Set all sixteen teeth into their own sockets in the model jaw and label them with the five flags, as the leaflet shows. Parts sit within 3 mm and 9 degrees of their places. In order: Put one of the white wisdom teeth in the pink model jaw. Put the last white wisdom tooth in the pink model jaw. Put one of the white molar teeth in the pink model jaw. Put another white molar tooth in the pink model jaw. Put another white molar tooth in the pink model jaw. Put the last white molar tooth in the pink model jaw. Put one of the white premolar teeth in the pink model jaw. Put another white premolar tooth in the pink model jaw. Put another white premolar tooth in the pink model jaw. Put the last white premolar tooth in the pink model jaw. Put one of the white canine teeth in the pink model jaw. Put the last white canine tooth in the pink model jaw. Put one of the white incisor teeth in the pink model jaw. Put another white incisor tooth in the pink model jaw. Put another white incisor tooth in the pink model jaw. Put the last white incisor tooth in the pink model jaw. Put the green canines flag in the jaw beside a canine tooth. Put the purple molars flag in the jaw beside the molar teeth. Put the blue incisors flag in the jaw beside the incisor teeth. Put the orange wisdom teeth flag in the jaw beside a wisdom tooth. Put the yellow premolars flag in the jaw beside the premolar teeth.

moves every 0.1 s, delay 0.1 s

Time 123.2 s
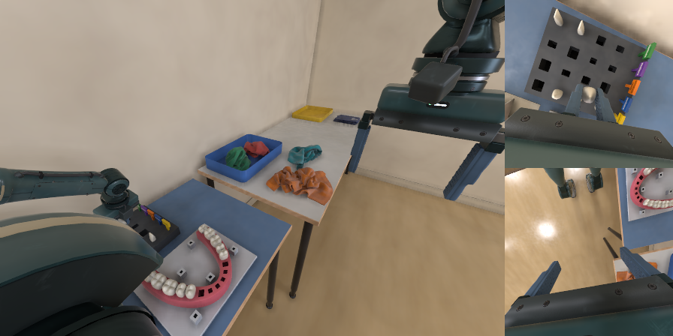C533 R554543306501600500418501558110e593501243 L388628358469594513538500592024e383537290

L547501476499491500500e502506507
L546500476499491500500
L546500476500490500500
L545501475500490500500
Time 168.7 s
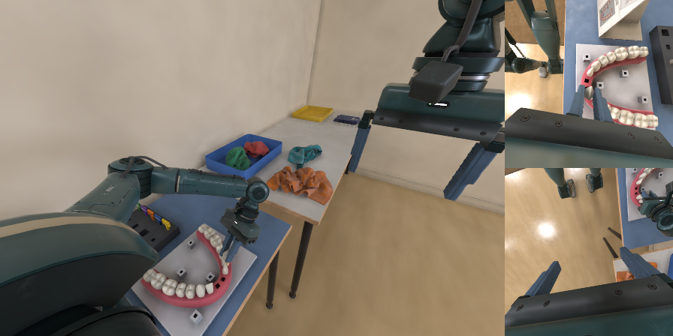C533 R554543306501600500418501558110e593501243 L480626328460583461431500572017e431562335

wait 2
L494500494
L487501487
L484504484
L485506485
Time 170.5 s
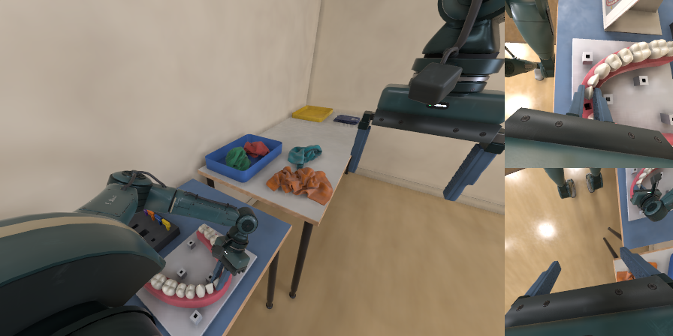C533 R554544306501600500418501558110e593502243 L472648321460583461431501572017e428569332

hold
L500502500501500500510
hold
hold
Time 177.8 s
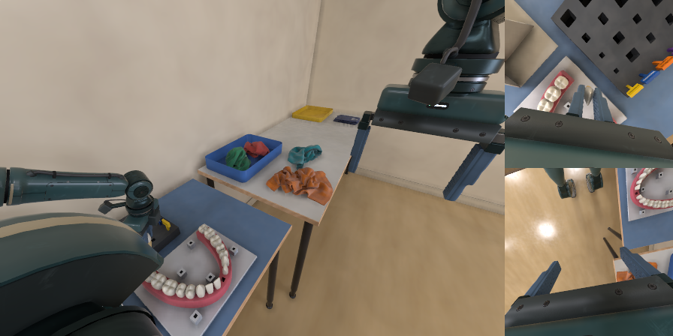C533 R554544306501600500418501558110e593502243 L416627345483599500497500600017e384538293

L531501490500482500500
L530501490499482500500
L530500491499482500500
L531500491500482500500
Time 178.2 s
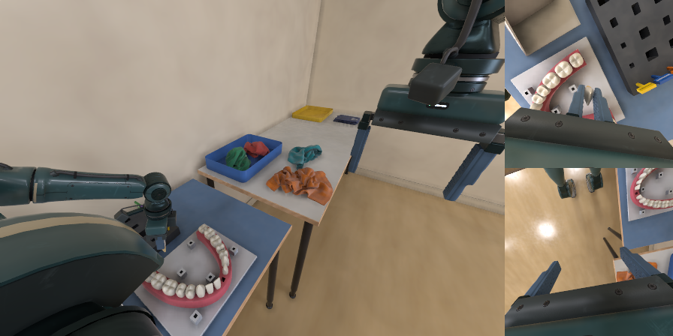C533 R554544306501600500418501558110e593502243 L430628340483598495470500595017e387541299

L531500490500482500500
L530500490500482500500
L531500491500482500500
L531500491500482500500
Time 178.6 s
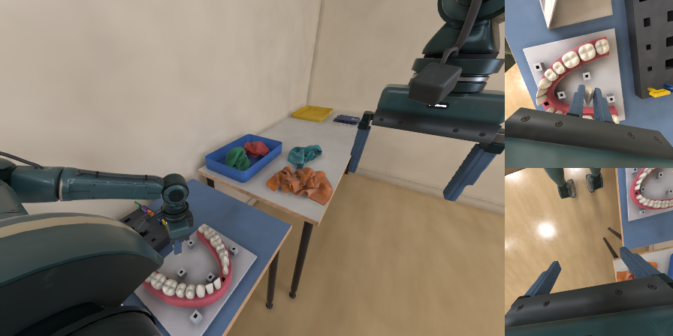C533 R554544306501600500418501558110e593502243 L443628336485598491445500584017e391545307

L531500491500482500500
L531500490500482500500
L531499490500482500500
L531500491500482500500
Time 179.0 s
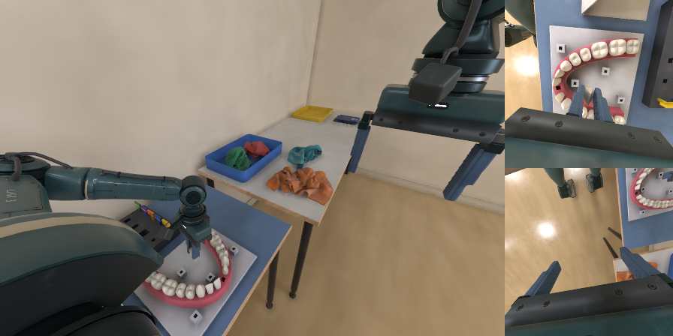C533 R554544306501600500418501558110e593502243 L457628332488598487425500566017e397549314

L530500491500482500500
L527500492500483499500e515506513
L524500493500486499500e514503512
L518500495500492500500
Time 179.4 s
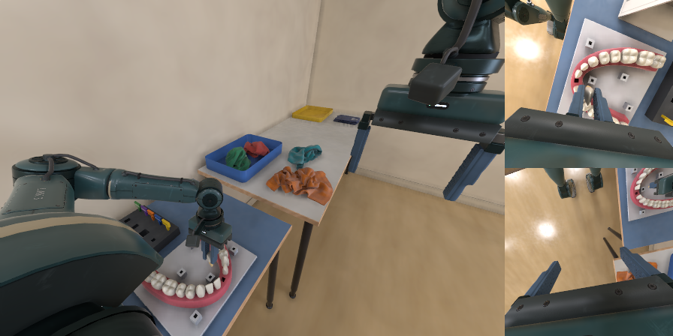C533 R554544306501600500418501558110e593502243 L470628328492599485410500543017e404553320

L512500496
L507500498
L504500499
hold
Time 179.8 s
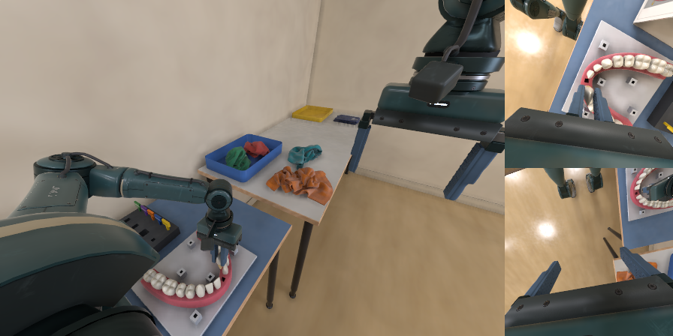C533 R554543306501600500418501558110e593501243 L476627326494599484407500537017e408554324

hold
hold
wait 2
L499509500
L499519501
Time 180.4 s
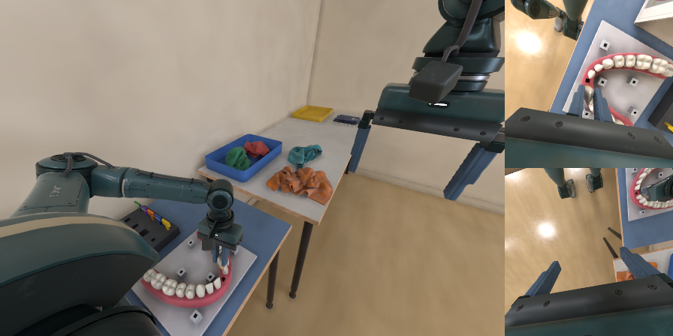C533 R554543306501600500418501558110e593501243 L476628326494599484407500537017e408554324

L500526500
L500529500
L500526500
L500520500
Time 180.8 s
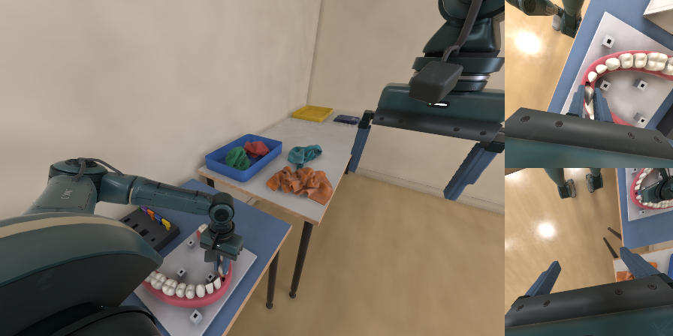C533 R554543306501600500418501558110e593501243 L476639326493598484407500537017e410558325

L500517500
L500516500
L500515500
L500513500
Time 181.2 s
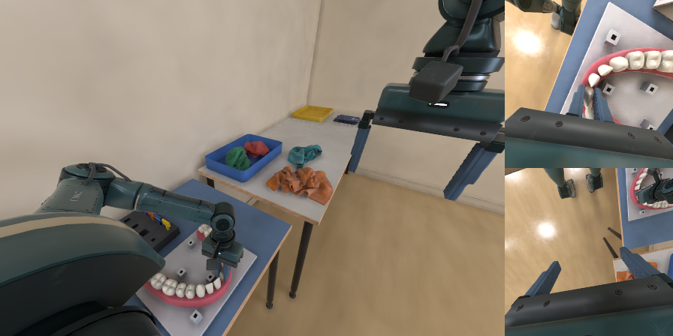C533 R554543306501600500418501558110e593501243 L476647326493598484407500537017e412561326

L500507500
hold
hold
L500501501500500500510
hold
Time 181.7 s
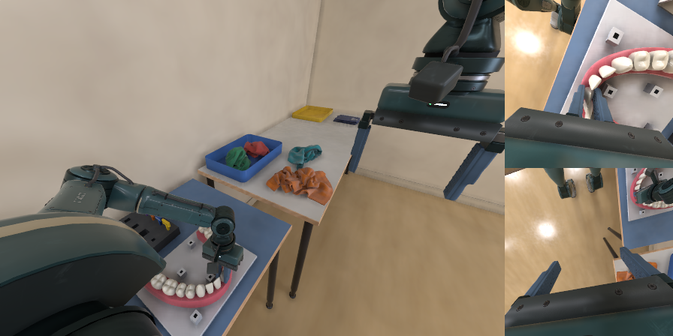C533 R554543306501600500418501558110e593501243 L476649326494598484407500537017e413562326

hold
hold
L500498500
L500491500
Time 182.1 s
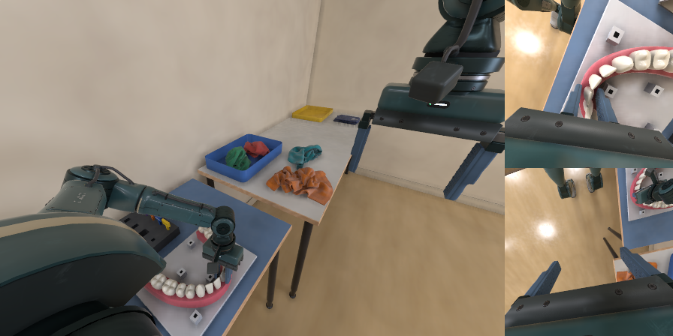C533 R554543306501600500418501558110e593501243 L476650326494598484407500537027e413562326

L500482501
L500472500
L500463500
L500456500
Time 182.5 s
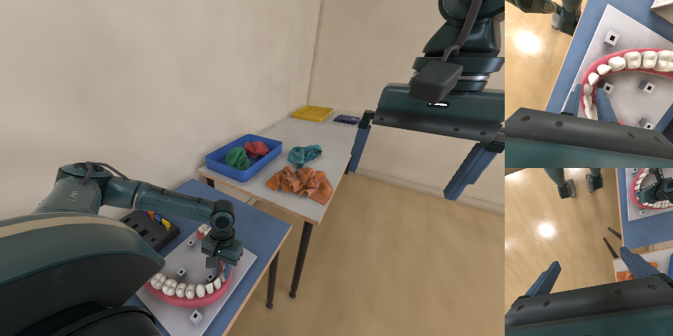C533 R554543306501600500418501558110e593501243 L476642326494599484407500537027e411559325

L500451500
L500450500
L500450500
L500453500
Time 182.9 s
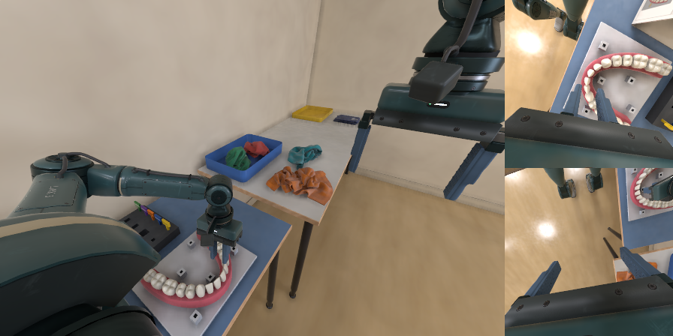C533 R554543306501600500418501558110e593501243 L476621327494599484407500537027e407553323

L500458500
L500470500e500490501
L500481500
L500491500
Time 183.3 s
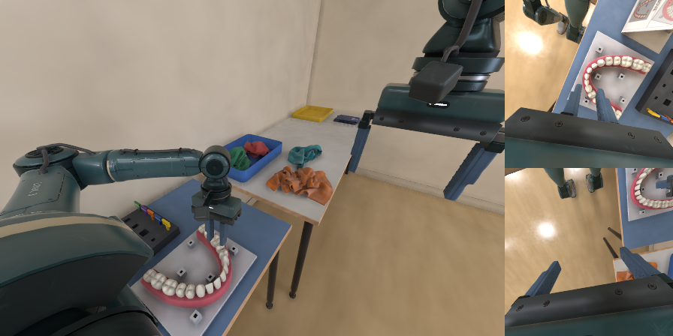C533 R554543306501600500418501558110e593501243 L476604326494599484407500537027e406549322

L500497500
hold
hold
B501500500
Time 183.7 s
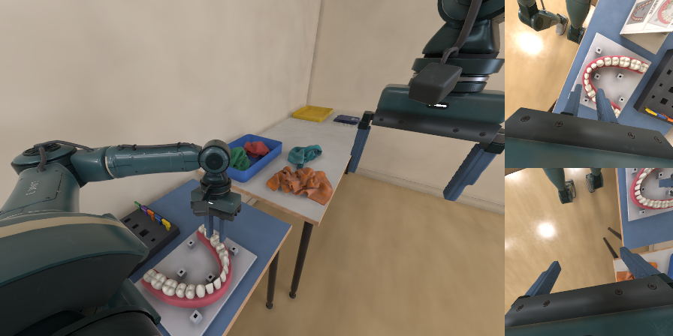C533 R554544306501600500418501558110e593502243 L476601326494598484407500537027e406548323

B509500500
B523499499
B538498499
B548498499
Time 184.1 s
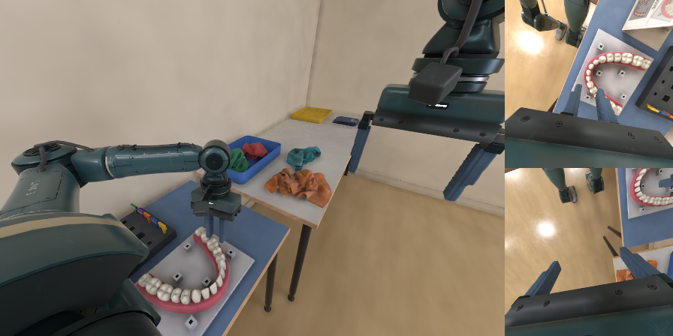C532 R554543306501600500418501558110e593502242 L477601327494599484407500537027e405548322

B554498500
B553498500
B546498500
B535498499
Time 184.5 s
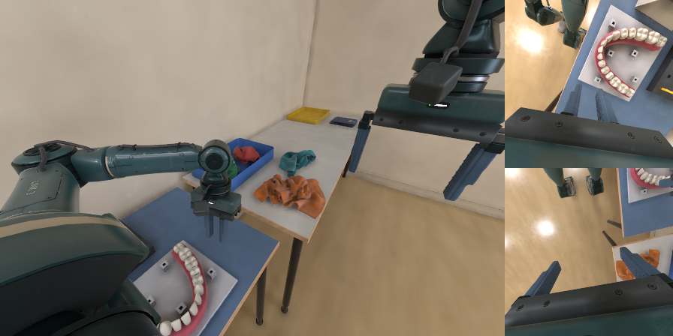C533 R554544306501600500418501558110e592501241 L476601326494598484407500537027e404548320

B520499499
hold
hold
hold
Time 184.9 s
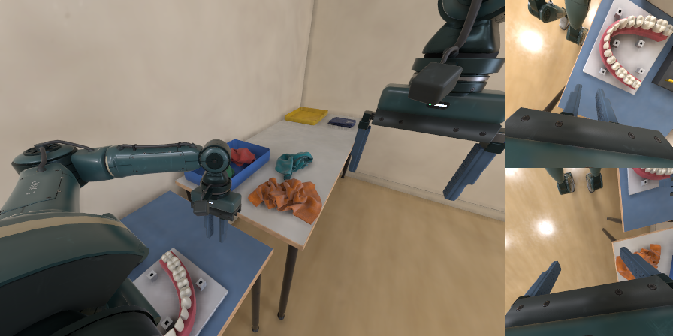C533 R554544306501600500418501558110e593502243 L476601326494598484407500537027e406548323

hold
hold
hold
hold
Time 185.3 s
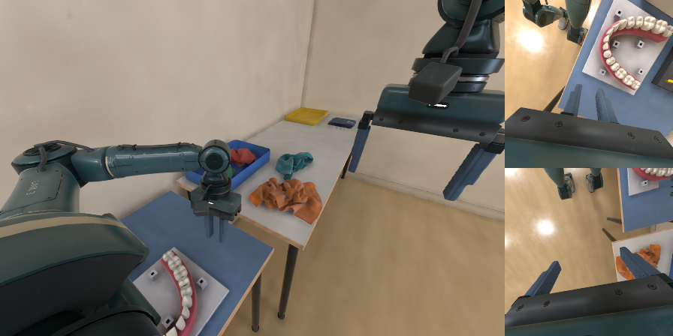C533 R554544306501600500418501558110e593502243 L476601326494598484407500537027e406548322

L492501503501498500496
L483502507502495499500
L473504510503491499500
L465505513504489499500
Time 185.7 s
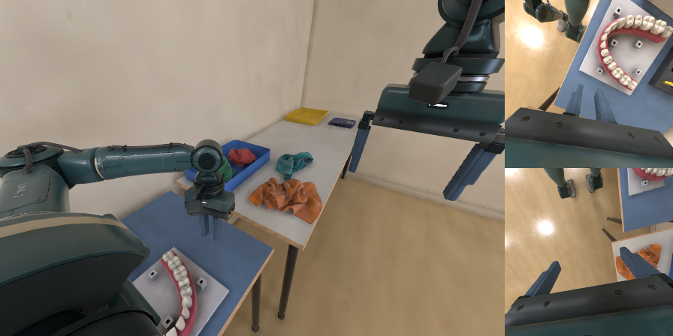C533 R554544306501600500418501558110e593502243 L471602328495599486405500532023e402548319

L457506517505487499500
L452506519506485499500
L450507520506484499500
L450507520506484500500
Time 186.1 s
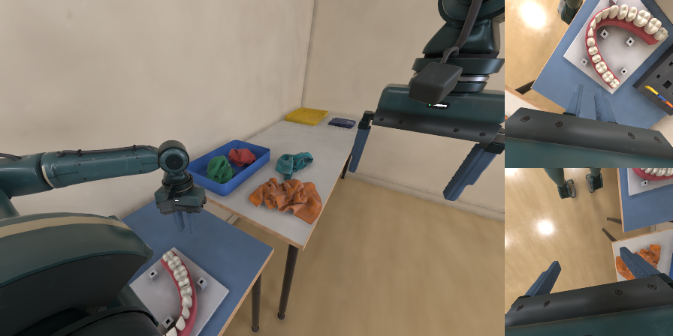C533 R554544306501600500418501558110e593502243 L452605336499600493401500511023e389544304

L450506520506484500500e485495466
L450506520506484500500
L450506520506485501500
L449507520506485502500
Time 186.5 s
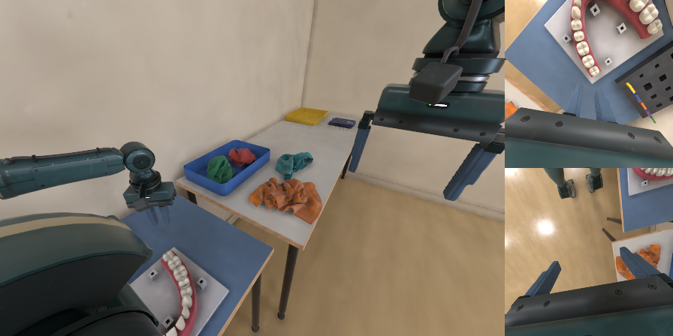C533 R554544306501600500418501558110e593502243 L429607345500600501401501487023e382541288

L450507520506484502500e496499485
L449506520506484502500
L448506519506484502500
L448506519506484503500
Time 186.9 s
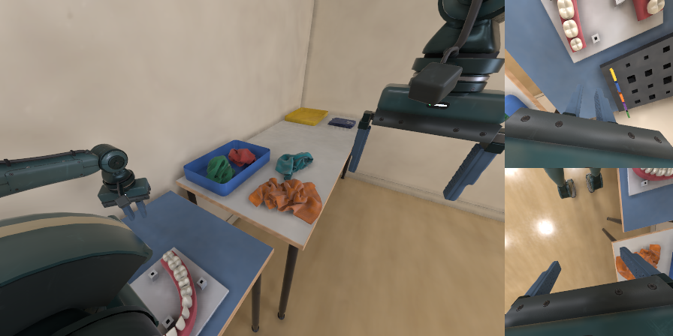C533 R554544306501600500418501558110e593502243 L407610353497599510407500464023e380539281

L449506520505485503500
L449506520505485503500e501504505
L448507519505484504500e501506506
L448506519505484504500e502505510
